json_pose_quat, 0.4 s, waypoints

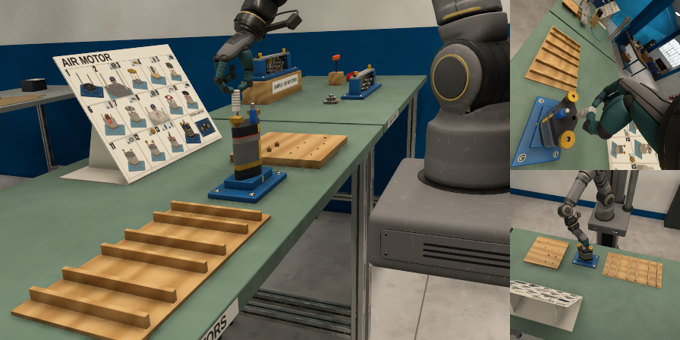R 472 -27 180, 0 0 -100, 49 87 0, 5, tips 14 25 91, 16 49 92, 5 38 53. Base. Camera 50 783 306, 41 -86 -29, -91 -42 -5
{"arm": {"position": [0.472, -0.027, 0.180], "rotation": [0.001, -0.255, -0.967, -0.001], "gripper": 0.005, "thumb": [0.014, 0.025, 0.091], "index": [0.016, 0.049, 0.092], "middle": [0.005, 0.038, 0.053]}, "base": [0.000, 0.000, 0.000]}

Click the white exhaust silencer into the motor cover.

{"arm": {"position": [0.472, -0.026, 0.174], "rotation": [-0.001, -0.255, -0.967, 0.000], "gripper": 0.000, "thumb": [0.014, 0.029, 0.089], "index": [0.016, 0.046, 0.090], "middle": [0.005, 0.037, 0.057]}}
